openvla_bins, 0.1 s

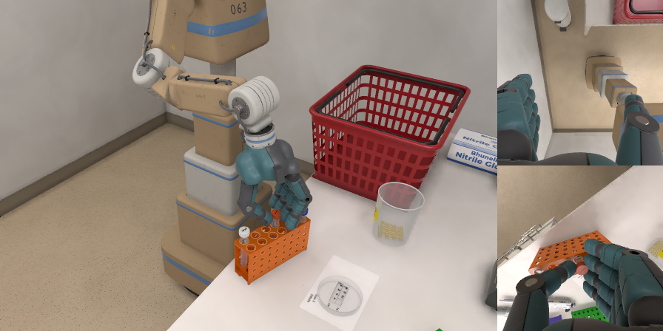R 56 102 884, 17 84 52, 92 -33 22, 12, tips 0 -20 179, 43 17 183, 14 17 183, -14 17 183, -43 17 183. L 327 -702 1431, -2 82 57, -56 47 -69, 156, tips 0 97 180, 43 -93 183, 14 -93 183, -14 -93 183, -43 -93 183. Camera 1617, 2 -82 -57

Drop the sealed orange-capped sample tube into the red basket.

128 125 125 128 128 128 0 128 128 128 128 128 128 128 128 128 128 128 128 128 128 128 128 128 128 128 128 128 255 128 128 128 128 128 128 128 128 128 128 128 128 128 128 128
